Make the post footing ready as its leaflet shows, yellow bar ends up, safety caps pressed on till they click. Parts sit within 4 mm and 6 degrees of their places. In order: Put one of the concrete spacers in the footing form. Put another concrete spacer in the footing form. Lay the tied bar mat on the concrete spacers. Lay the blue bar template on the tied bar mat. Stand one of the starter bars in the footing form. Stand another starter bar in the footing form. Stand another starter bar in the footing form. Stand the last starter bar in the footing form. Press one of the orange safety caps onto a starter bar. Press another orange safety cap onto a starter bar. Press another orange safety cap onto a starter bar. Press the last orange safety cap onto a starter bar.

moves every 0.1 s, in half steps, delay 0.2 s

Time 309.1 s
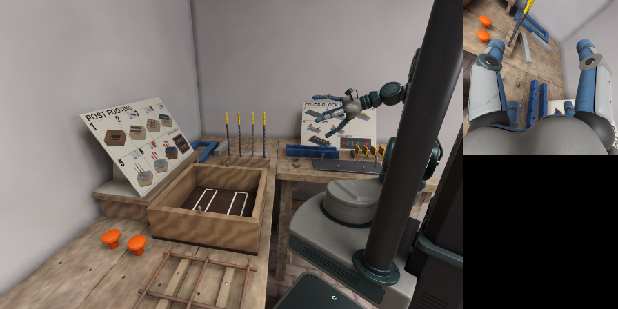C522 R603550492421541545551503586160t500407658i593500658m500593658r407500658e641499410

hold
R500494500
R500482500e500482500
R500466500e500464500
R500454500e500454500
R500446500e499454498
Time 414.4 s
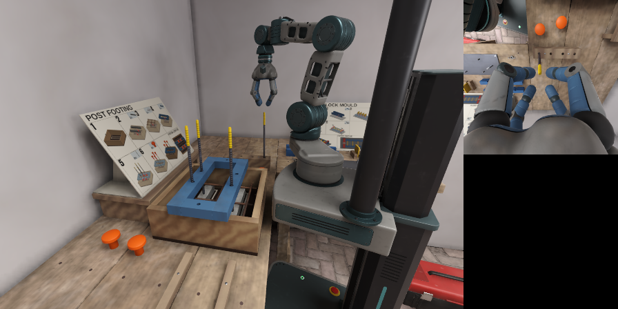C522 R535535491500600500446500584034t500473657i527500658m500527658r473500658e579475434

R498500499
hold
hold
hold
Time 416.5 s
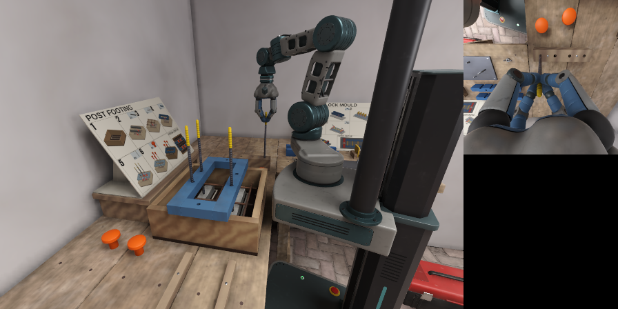C522 R537551492500600500446500584002t500489656i509500657m500510657r487500657e580475434

hold
R500478500e506498502
R500456500e508498500
R500440500
R498434499
R493432496
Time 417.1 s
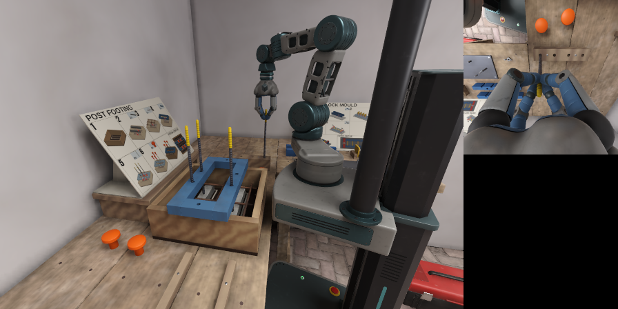C522 R537543492500600500446500584002t500489656i509500657m500510657r487500657e581475434

R491436493e502500509
R488452490e525494530
R485470485e537490538
R487480482e526492526
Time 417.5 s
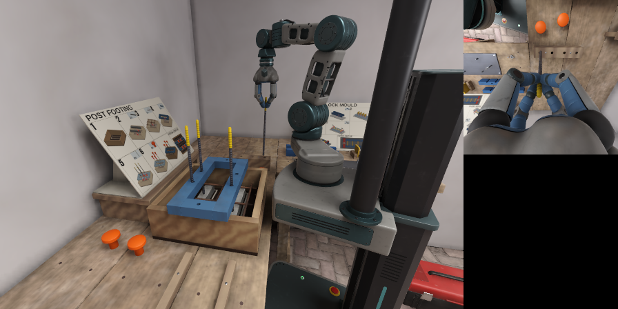C522 R535532491500600500446500584002t500489656i509500657m500510657r487500657e582475437

R485480481e509498511
R482478482
R484478485t500530477i457500459m499456458r546500456
R484480483
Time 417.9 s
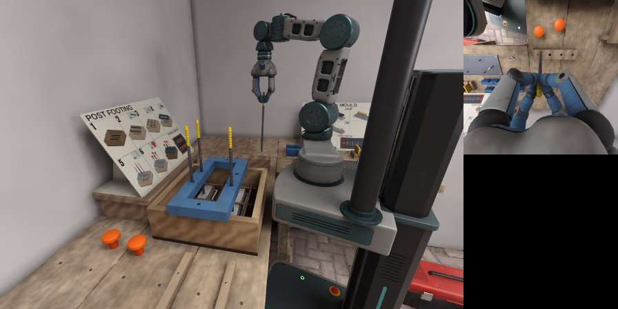C522 R532527487500600500446500584002t500489656i509500656m500510657r487500657e586474440

R471470465
R454456441
R445452422
R445456416
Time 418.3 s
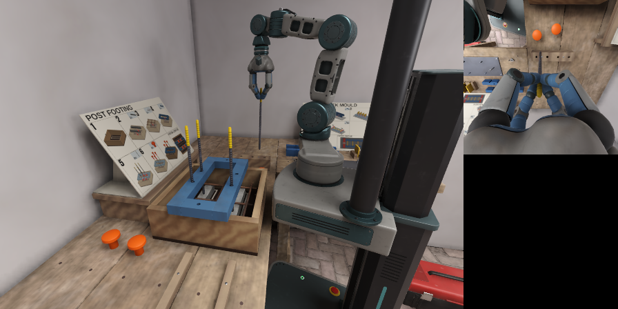C522 R526520479500600500446500584002t500489656i509500657m500510657r487500657e584474441

R451464411
R452470407
R455476402e476500520
R458482401
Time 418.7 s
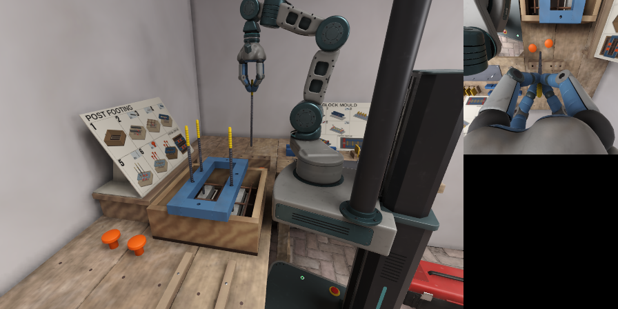C522 R515512461500600501446499584002t500489656i509500657m500510657r487500657e579475443

R465490398
R468496395
R472502394
R477508398
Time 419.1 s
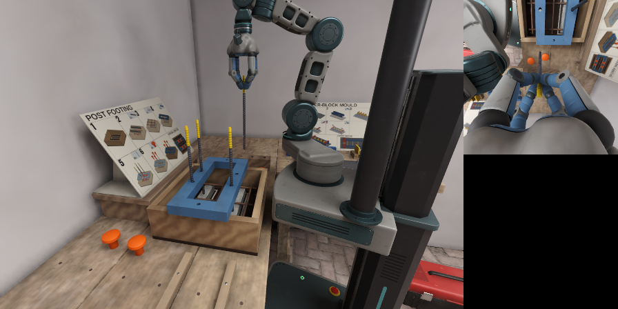C522 R508510443500600501446499584002t500489656i509500657m500510657r487500657e573475446

R483514406
R488518418i457499459m499456458r546499455
R493520436m499456459r546499455
R497520453t499530478i457499460m499456459r546499455
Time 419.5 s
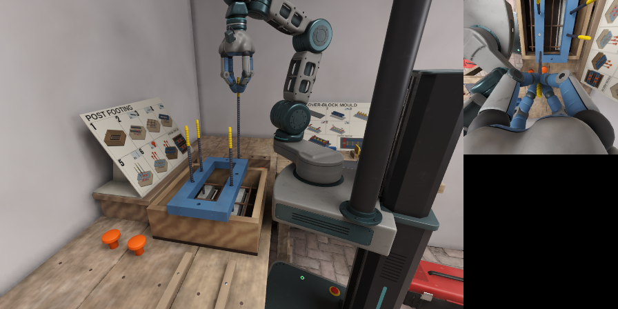C522 R504512422500600501446499584002t500489656i509500657m500510657r487500657e564475448

R498514472t499530478i457499460m499456459r546499455
Rt499530478i457499460m499456459r546499455
Rt499530478i457499460m499456459r546499455
Ri457499459m498456458
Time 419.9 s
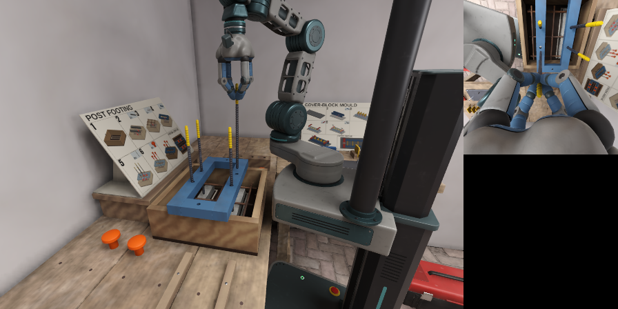C522 R503515414500600500446500584002t500489656i509500657m500510657r487500657e561475449

Ri457499459m498456458r546499454
R501498498t499530478i457499460m498456459r546499455
R500498494t499530478i457499460m498456459r546499455
R496498491t499530478i457499460m498456459
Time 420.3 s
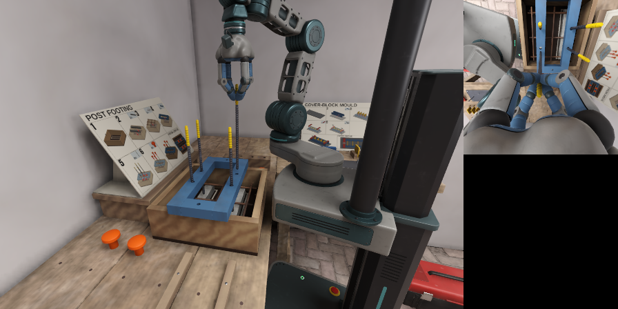C522 R503515414500600500446500584002t500489656i509500657m500510657r487500657e561475449

R495498488t499530478i457499460m498456458r546499454
R497500489t499530478i457499460m498456458r546499454
R499500489t499530478i457499460m498456458r546499454
R498502491t499530478i457499460m498456458r546499454
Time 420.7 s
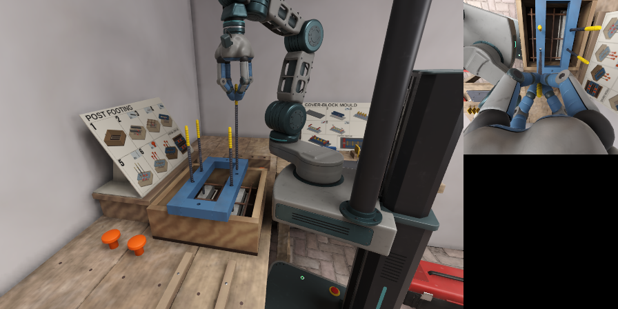C522 R503515412500600500446500584002t500489656i509500657m500510657r487500657e560475448

R498504493t499530478i457499460m498456458r546499454
R499506496t499530478i457499460m498456458r546499454
R501506498t499530478i457499460m498456458r546499454
R500508500t499530478i457499460m498456458r546499454
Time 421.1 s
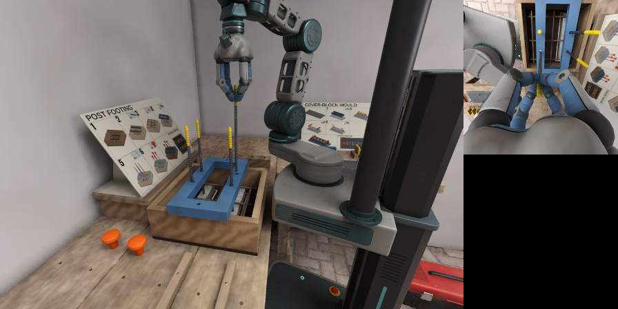C522 R502516410500600500446500584002t500489656i509500657m500510657r487500657e559475448

R500510500t499530478i457499460m498456458r546499454
R500510500t499530478i457499460m498456458r546499454
R500510500t499530478i458499460m498456458r547499453
R500508500t499530478i458499460m498456458r547499453
